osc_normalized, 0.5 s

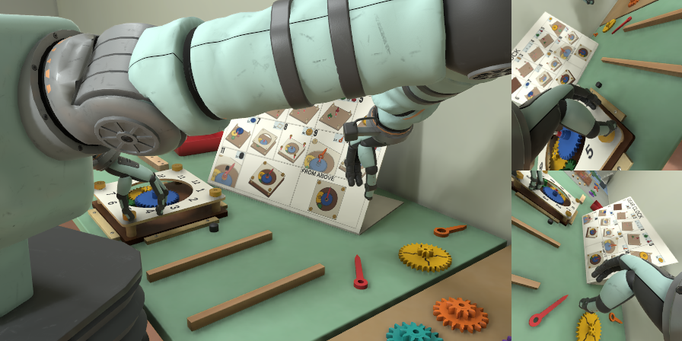R 421 -373 152, 1 0 -100, 80 60 1, 42, tips 13 12 105, 20 66 105, 6 66 106. L 352 26 60, 0 -1 -100, -73 68 0, 41, tips 23 -18 104, 21 -71 106, 6 -72 105. Base. Camera -313 -547 461, 84 42 -36, 44 -90 -2

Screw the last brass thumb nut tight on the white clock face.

[0.004, -0.002, -0.002, 0.000, 0.000, 0.000, -0.03, 0.000, 0.000, 0.000, 0.000, 0.000, 0.000, 0.000, 0.000, 0.000, -0.023, 0.078, -0.003, 0.000, 0.000, 0.000, -0.62, -0.029, 0.063, -0.017, 0.000, 0.000, 0.000, 0.000, 0.000, 0.000, 0.000, -0.002, -0.001]
